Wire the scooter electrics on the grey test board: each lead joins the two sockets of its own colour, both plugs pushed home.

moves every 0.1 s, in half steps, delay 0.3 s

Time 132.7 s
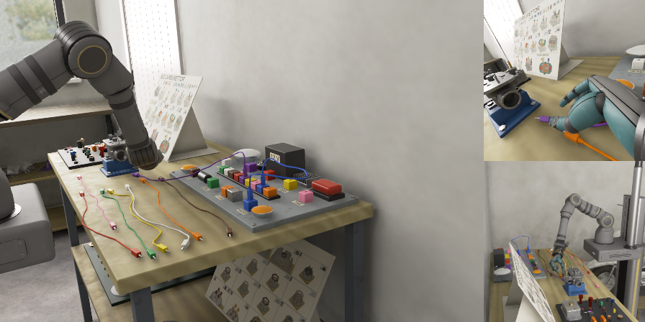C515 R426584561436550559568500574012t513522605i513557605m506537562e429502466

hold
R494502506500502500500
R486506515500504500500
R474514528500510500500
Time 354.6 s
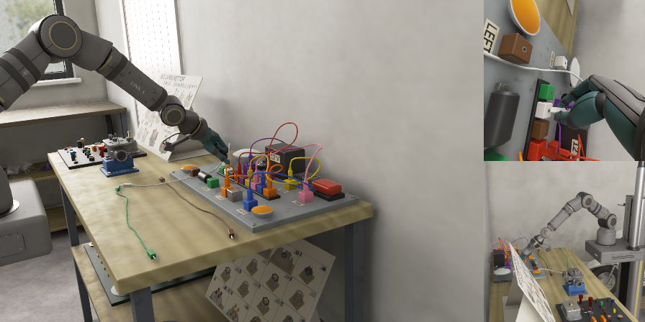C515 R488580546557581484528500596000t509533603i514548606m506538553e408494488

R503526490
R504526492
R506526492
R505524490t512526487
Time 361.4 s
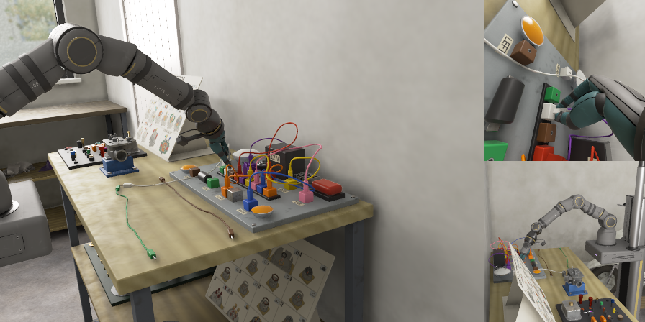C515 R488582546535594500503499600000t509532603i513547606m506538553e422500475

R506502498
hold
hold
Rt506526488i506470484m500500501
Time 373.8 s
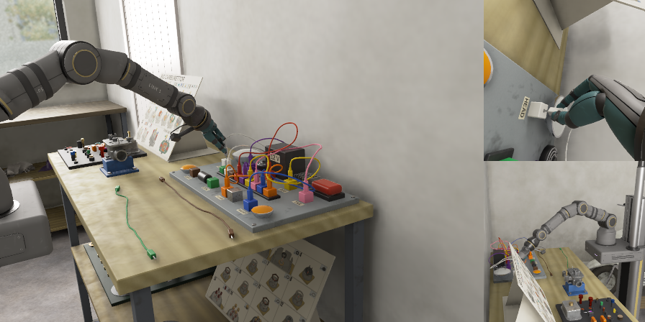C515 R485578573555584502508492599000t514530605i513548606m505538554e414507491

Rt501512496i502488496m500500499
R502504499t502515495i503484494
R504510499t503524490i505476489
R503516497t504531484i506469482
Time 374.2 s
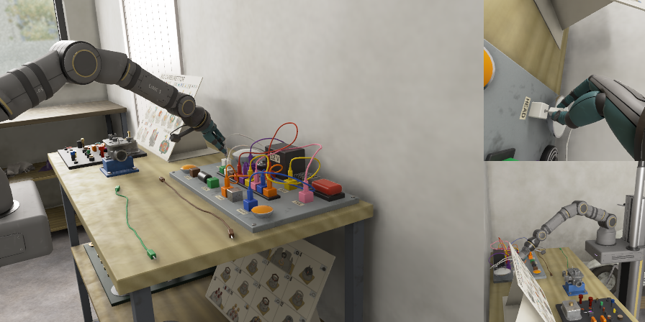C515 R485578573555584502508492599000t514530605i513548606m505538554e414506491

R502520495i506469482
R502518495
R502520495m500500499
R503522497
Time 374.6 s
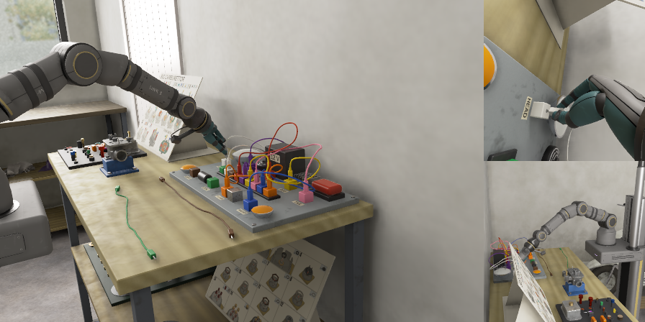C515 R485580573555584503508491599000t513532604i513548606m505538554e415507491

R502524495
R502522493
R502524493
R504526494
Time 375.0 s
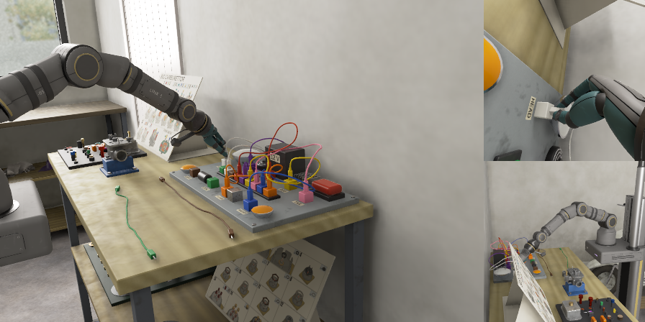C515 R485581573555583503508491599000t512532604i513548606m505538553e415508492

R504526494t507528486
R504526494t505528485i507467481
R503520497
R503514501
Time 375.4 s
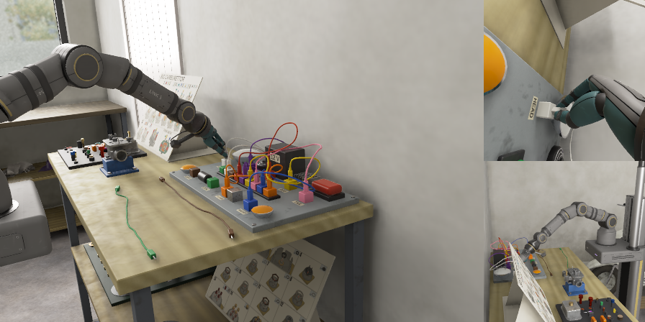C515 R485582573555583503508491599000t511533604i513549606m505538553e416509491

R503508503
R503502503
hold
hold
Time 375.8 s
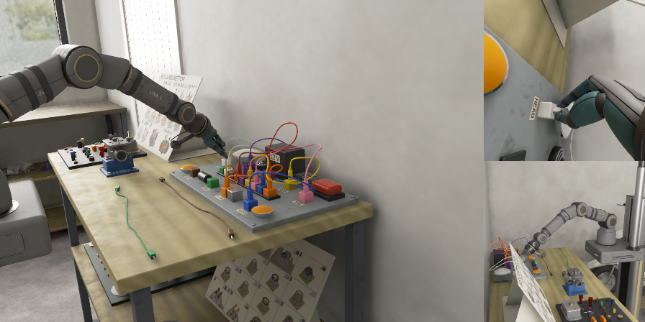C515 R485582573555583503508491599000t510533604i513549606m505538553e415509492

hold
Rt503515494i503483493
Rt500499500i500499500
Ri500501500
Rt500499500i500502500
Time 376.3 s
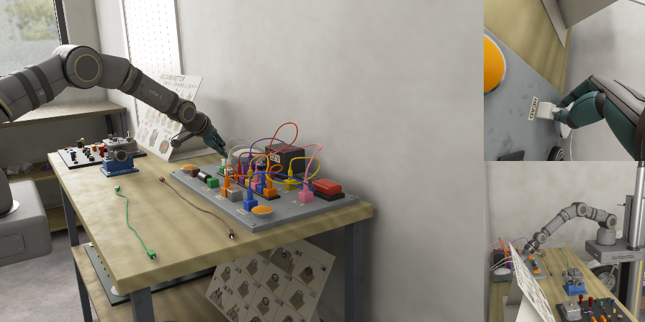C515 R485582573555584503508492599000t511532604i513548606m505538553e415509492

Rt501499500i500502500
Rt501499500i500503500
Rt501492500i499508499m500499504
R501498497t502491500i499507499m500499503
Rt502493500i500504499m500499506
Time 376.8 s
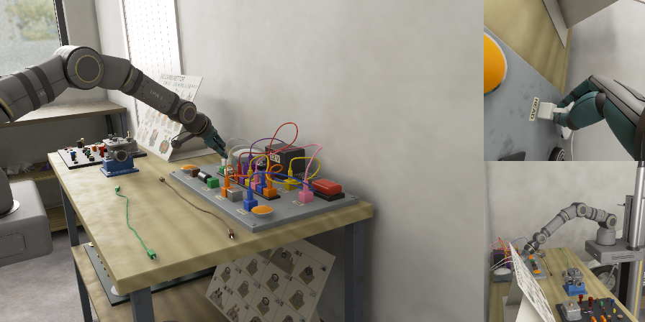C515 R485583574555584502508492599003t510529604i513551606m505538553e415509492

Rt501498500m500500504
Rm500500503
Rm500500502
R497496499m500500502
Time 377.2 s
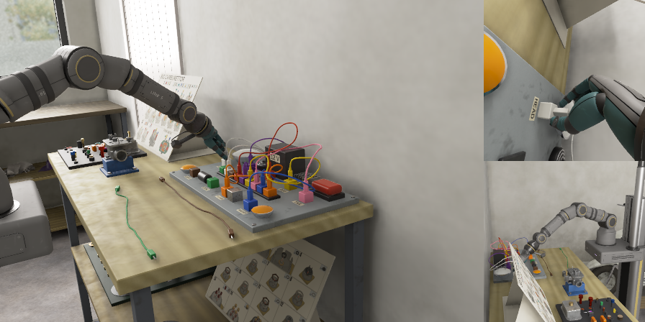C515 R485583573555584502508492599013t512521604i513557605m505536557e415509492

R495490498
R484478491m500500502
R470462481501498502500m500500502
R455448463499496503500
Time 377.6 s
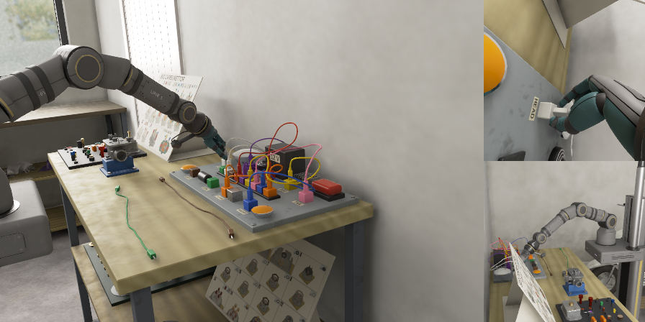C515 R485582573555584502508492599012t512522604i513557605m505536560e415508492

R444438441498494505500
R439438422498492507500
R440440407498492507500
R447448396496492508500
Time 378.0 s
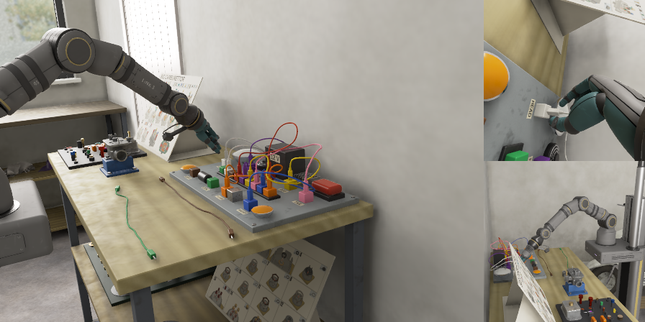C515 R478574567554584503506492600012t512522604i513557605m505536562e412496486

R453454389496492508500
R460460385496490508500
R467466380496490508500
R476472377496490508500
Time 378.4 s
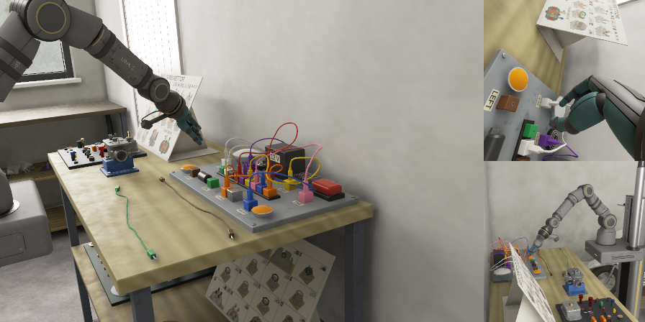C515 R467564549550587505501494600012t512522604i513557605m505536562e408480467

R482478375496492508500e474486384
R490482374497492510500e469496388
R496488372497492510500e469504392
R506494371498490507500e473514397
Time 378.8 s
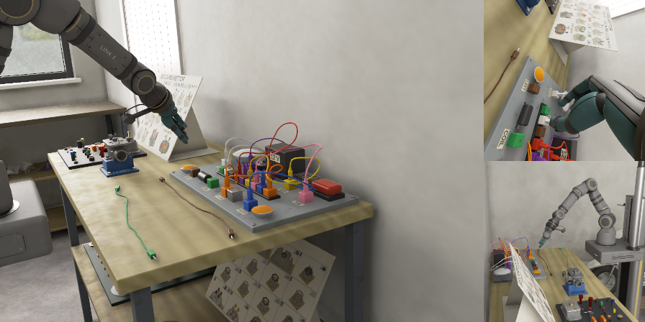C515 R462558526546589506496496600012t512522604i513557605m505536562e405475444

R514500370498490507500e475522405
R522506374498492507500
R531514377496492508500
R541522382496492508500
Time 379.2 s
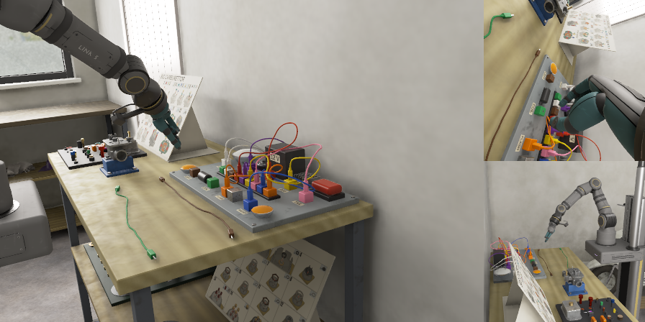C515 R462557502542591507490497599012t512522604i513557605m505536562e400477424

R550532387496492508500
R559542397498492507500
R570552408498492507500
R578562426496492508500
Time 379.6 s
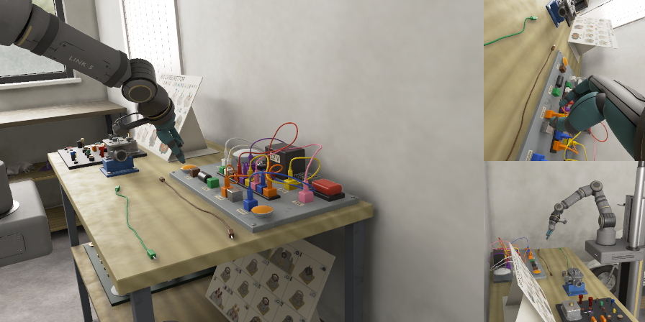C515 R469561480537593507485498599012t512522604i513557605m505536562e399484412

R585572447496492508500
R580574468496494506500
R566568488497496503500
R546552499496498501500
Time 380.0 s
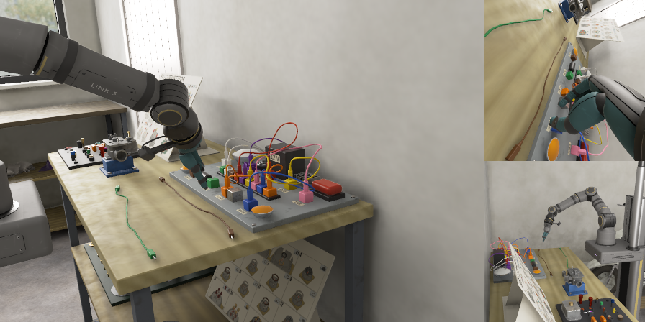C515 R483572465532594508479499598012t512522604i513557605m505536562e411497408

R527534505498498501500
R514518504
R505508502
R503502501
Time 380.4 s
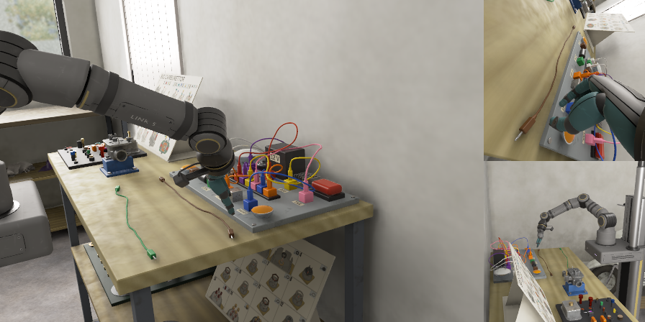C515 R492583464530595507476500597012t512522604i513557605m505536562e420507410

hold
hold
hold
hold
R500502500
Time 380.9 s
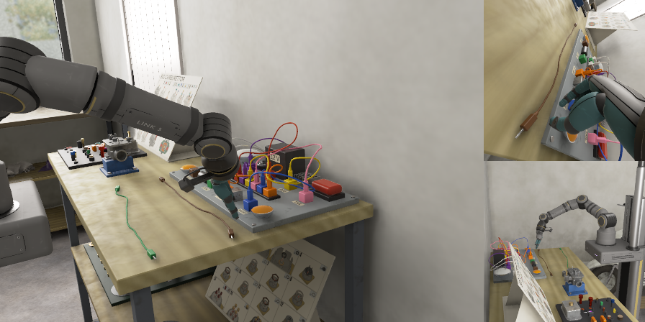C515 R493584464530595507476500597012t512522604i513557605m505536562e421508411

R502508499
R503520501
R501528502
R498532505
R489528506
R475518509500498500500
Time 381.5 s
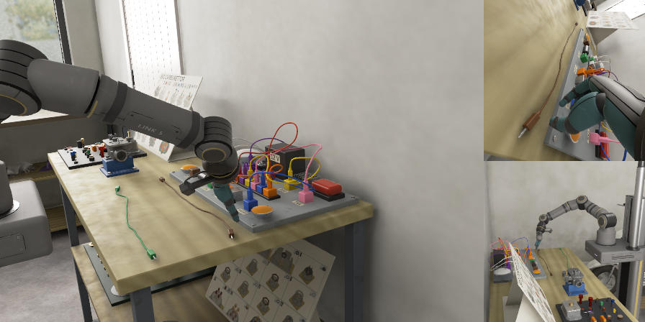C515 R493588464530595507476500597012t512522604i513557605m505536562e422510411

R460508507500496500500
R449502511500490500500
R444500511500486500500
R443498513500484500500
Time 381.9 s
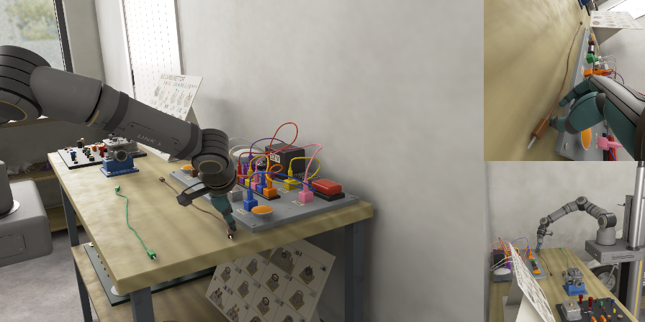C515 R489592465530595508475500597012t512522604i513557605m505536562e421510410

R443498513500484500500
R444500511500482500500
R444500511500482500500
R445500513500482500500
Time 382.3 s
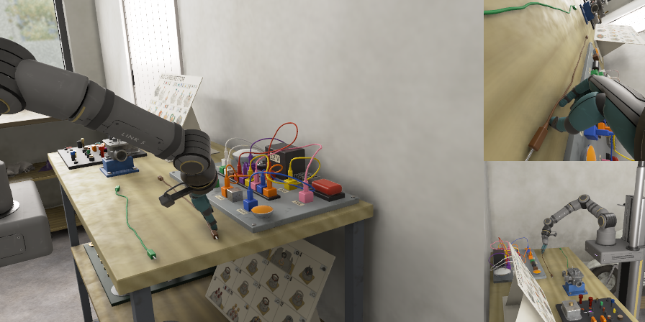C515 R479591468529595510466500594012t512522604i513557605m505536562e417507407

R443500513501484502500
R445500513501482502500
R446500510501484502500
R453500510500484500500
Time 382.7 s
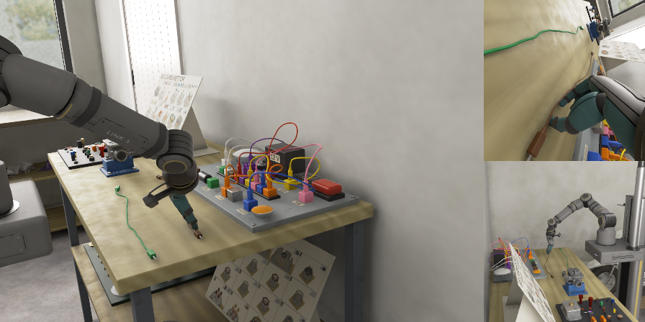C515 R468592470528595514456500590012t512522604i513557605m505536562e414504405

R459500510500488500500
R471500508500490500500
R482498504
R492492501
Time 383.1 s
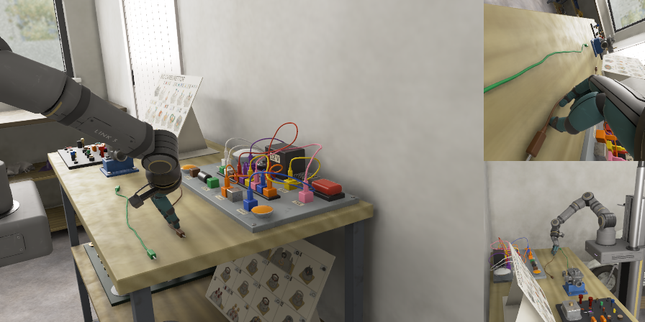C515 R459592472527595517447500585012t512522604i513557605m505536562e411502404

R498486501498498501500
R501482502491492503500
R504478501483482506500
R504480501475476507500
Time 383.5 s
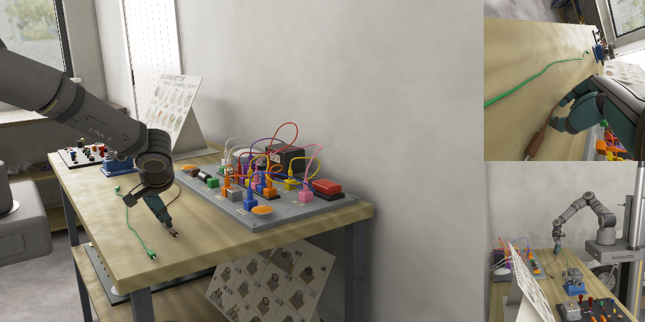C515 R456590472526595517445500583012t512522604i513557605m505536562e410501404

R506482500471472508500
R504486501469470509500
R506486500467470509500
R508488497467470507500
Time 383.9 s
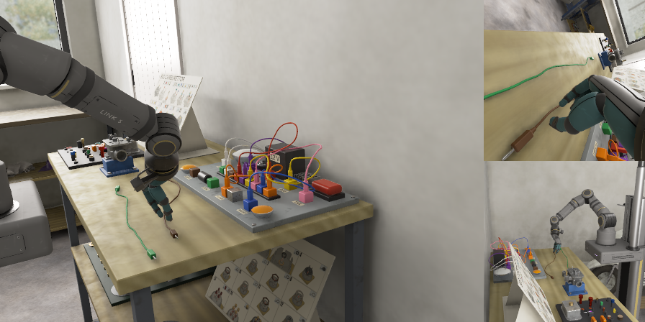C515 R456587472521598507434509574012t512522604i513557605m505536562e414496411

R508488497468470507500
R508490497469468509500
R509492497469470509500
R509494495467470509500
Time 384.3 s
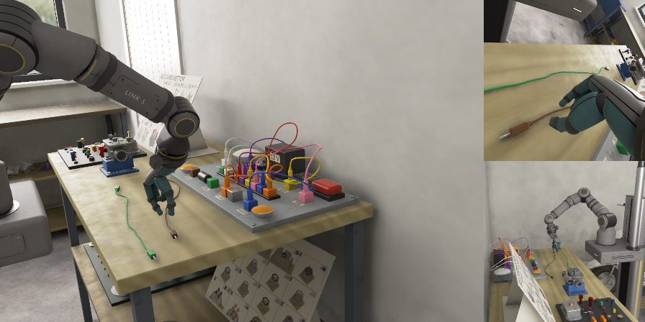C515 R457585471516598490420519557012t512522604i513557605m505536562e419494422

R508494493467470507500
R509496495468468507500
R511496494468470507500
R510498492469470509500
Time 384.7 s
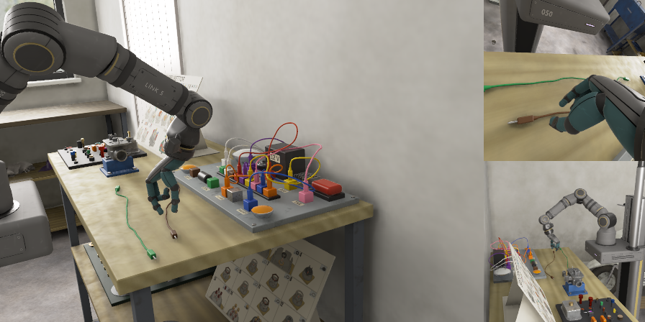C515 R459583469515595473409524535012t512522604i513557605m505536562e425496431

R510498492469470509500
R508500493469468509500
R508500493467468507500
R508500493467470507500
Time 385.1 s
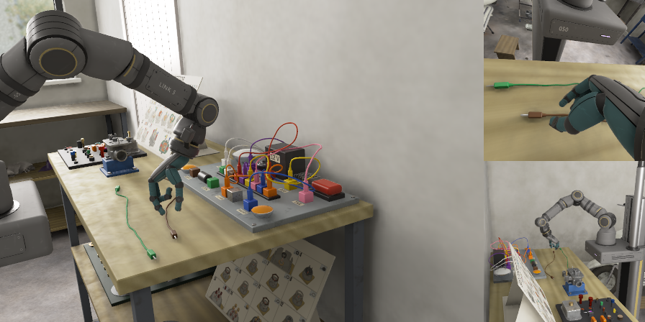C515 R461582468517589457403524511012t512522604i513557605m505536562e429499440

R508500493468470507500
R507502491469470509500
R507502491469468509500
R507504491468470507500
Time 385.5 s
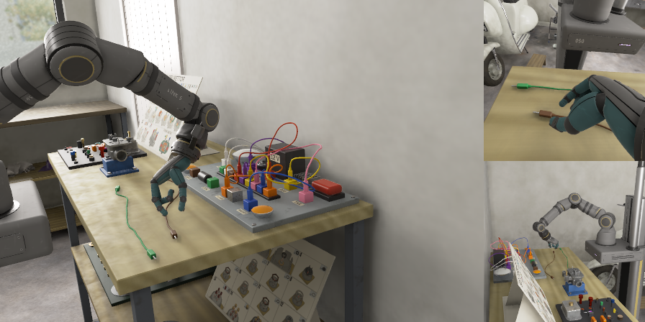C515 R463582466523579444403519487012t512522604i513557605m505536562e431503449

R507506491468470507500
R506510494470472506500e499516547
R503512497475476507500e496512548
R501510497482484504500e495508540
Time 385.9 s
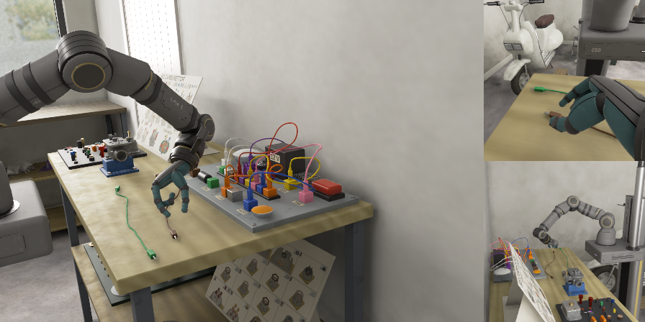C515 R464583464531568434407509465012t512522604i513557605m505536562e432507457

R499510498491490503500e496506525
Re498502513
R499504498
hold
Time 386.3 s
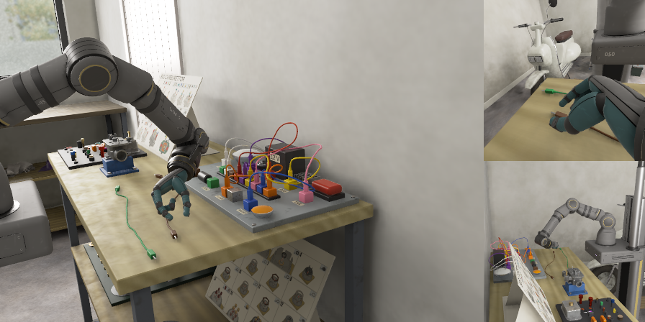C515 R465585463538560430412500453012t512522604i513557605m505536562e432508464

hold
hold
R497504499497502499500
R494512496495506498500
R489522493492510496500
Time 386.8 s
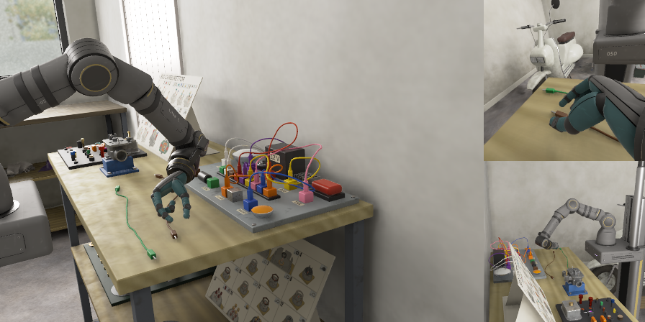C515 R465585463538560430412500452012t512522604i513557605m505536562e432508464

R487530492490512495500
R489532493490510495500
R492528496492508496500
R497518497
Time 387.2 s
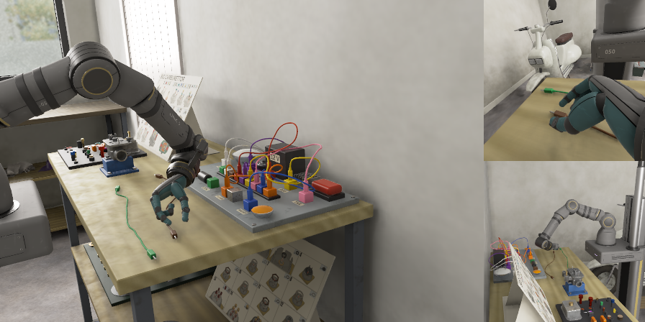C515 R463588462536557426410500456012t512522604i513557605m505536562e433512466

hold
hold
R502502499
Rt499505500i500496500
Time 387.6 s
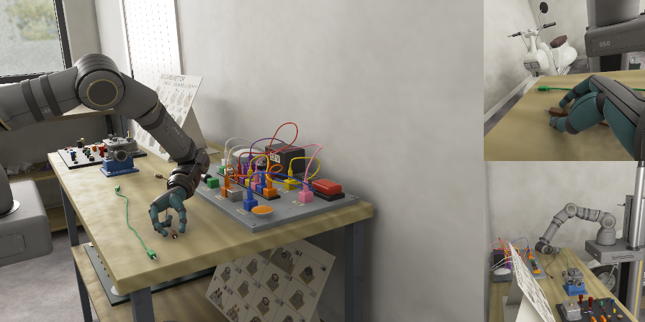C515 R462592461534553422408500460012t513522604i513557605m505536562e433516467

hold
hold
Rt499505500i500495500
Ri500495500
Rt499505500i500495500
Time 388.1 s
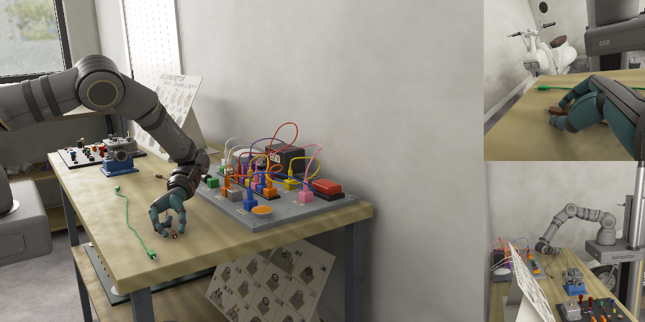C515 R462593461534553422408500460008t514525605i513554605m505536562e433516467

Rt499505500i500494500
Rt499505500i500494500
Rt499503499i500496499
Rt499508497i501492496m500500498
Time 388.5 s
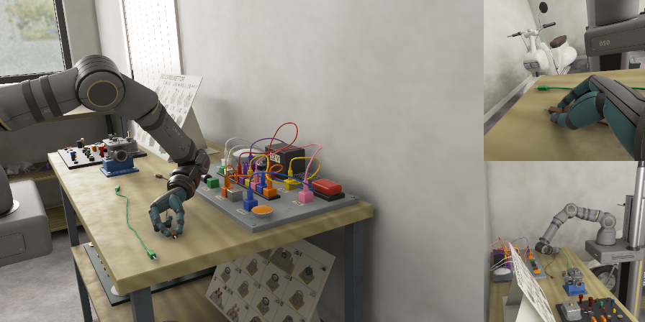C515 R462593461534553422408500460002t514529605i514550606m505536562e433516467

Rt500513495i502487494m500500497
Rt500514494i502486494
Rt500514495m500500497
Rm500500497
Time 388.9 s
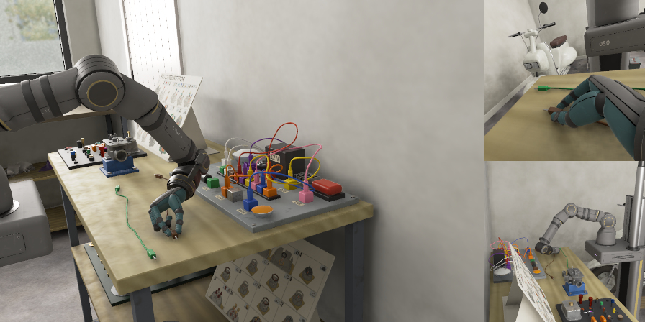C515 R462593461534553422408500460000t514530605i513548606m505536561e433516467

hold
hold
R498500494m500500497
R495498487
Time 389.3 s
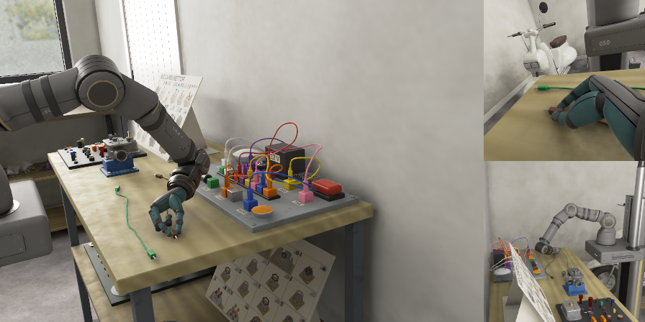C515 R462593461534553422408500460000t514530604i513548605m506537557e433516467

R488492472
R483482457500502500500t500512496i502489496m500500498
R472466438504506494500t500508498i501493498m500501498
R465450425509514488500t500506498i501494498m500501499
R463440430513522483500t500507498i501493498
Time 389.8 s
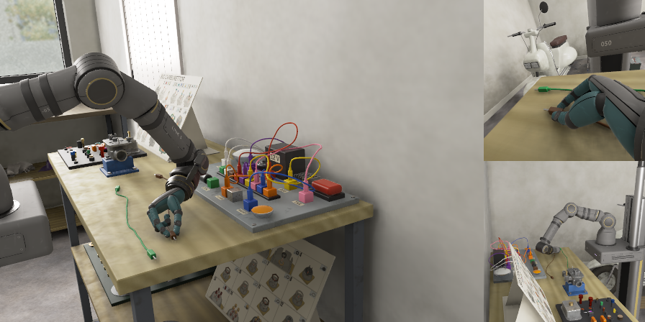C515 R461592458534553422408500460000t513530604i513548605m506537555e433512464

R470436449516528480500t501508497i502491497
R477432476519530476500t501510497i502490497
R485430495521530474500t501511496i502488496
R493432517521532474500t501510497i501490496m500500499
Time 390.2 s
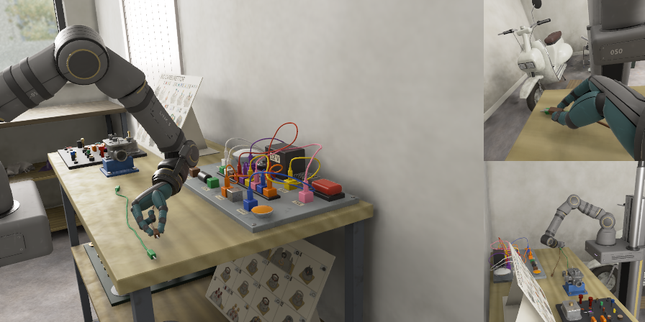C515 R454583446531555423405510469000t513530605i513549606m506538553e427496454

R500438532519532476500t501508498i501491497
R509446545519532476500t501506498i501493498
R514452552519530476500t501508498i501492498m500500501
R517458560519530474500t501507498i501493498
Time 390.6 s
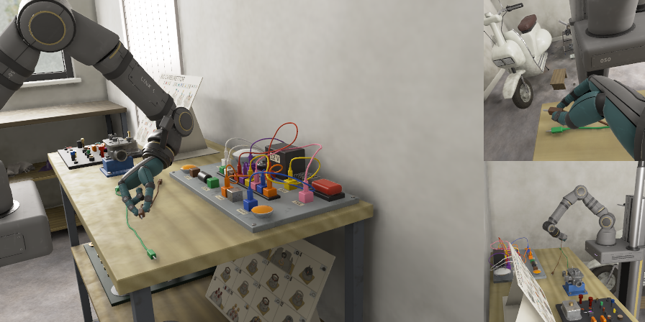C515 R452570446525561425405529491000t513530604i513548605m506538553e418484449

R519464561521530474500
R522470564521530474500t501506498m500500501
R522472564521530474500
R525476565519532476500
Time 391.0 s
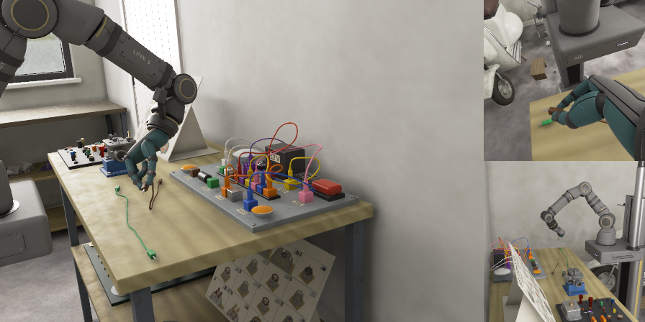C515 R454561456521567428411544514000t513530605i513549606m506538553e413481449

R525480565521532476500
R525484565521530476500
R525486565521530474500t501507498
R527488565521530474500
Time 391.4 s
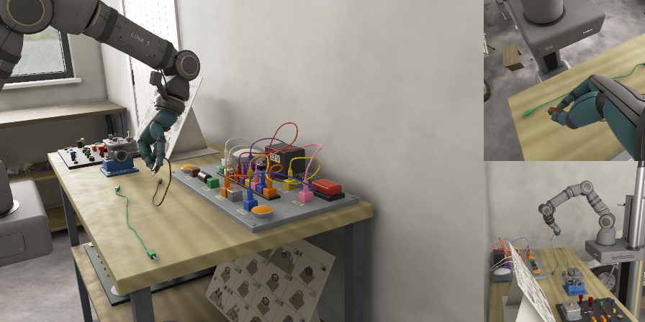C515 R458557469518572434425554538001t514530605i513549606m506538554e412480451

R529490564521530474500
R529492564521530474500t501508498i501492497e501500502
R529494566521530474500t501510497i502491496
R529496566521530474500t501508497i501492497m500500499
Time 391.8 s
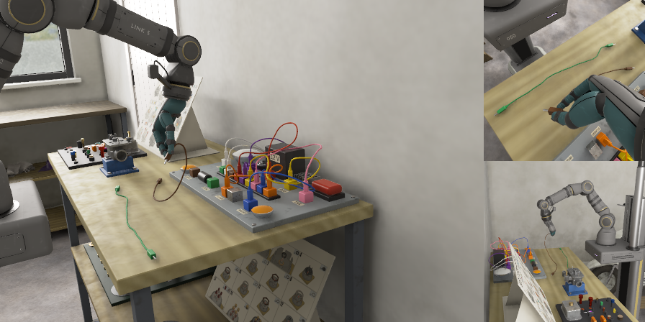C515 R462554481518578440444558559001t514530605i513549606m506538554e411479452

R529498566521530474500t501509497i501491497
R529500566521530474500t501510497i501489497
R531502563521530474500t501512496i502488495
R531504563521530474500t501513496i502486495
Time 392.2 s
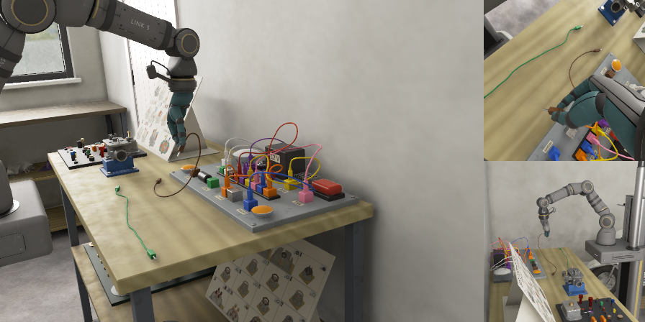C515 R468553494521582447467557575000t514530604i513549605m506538554e411479454

R532506563521530474500t501514495
R532508563521530474500m500500499
R532510563521530474500
R532514563521530474500i503486494
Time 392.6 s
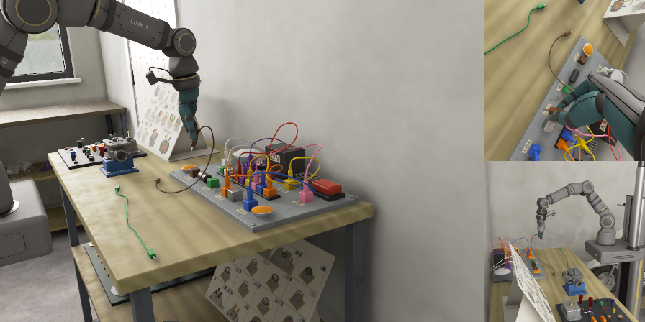C515 R474554507524585453493550586000t514531604i513548605m506538553e411480457

R532518561521530474500
R534520560521528474500
R533524558521530474500
R534528556521530474500
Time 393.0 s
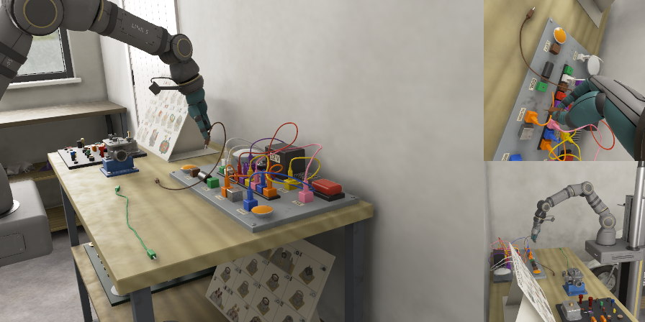C515 R480556519530586459518537591000t514531604i514548606m506538552e411481463

R534534554521530474500
R534540548520530472500
R530544543518528473500t503513495
R524546534516524478500
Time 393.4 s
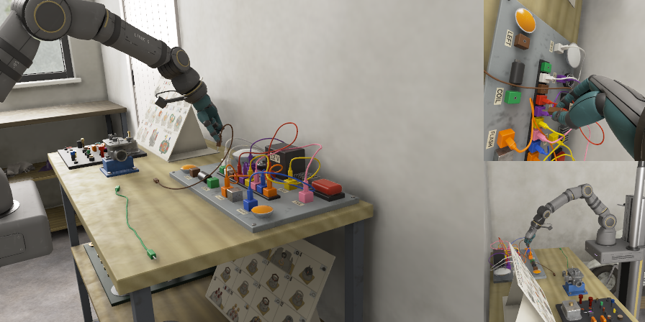C515 R486561531536586464541520589000t513531604i515548605m506538552e410485473

R519544523511516483500
R512534511
R507522502502504495500t502511496i500488495
R504510499t502507498i499492497
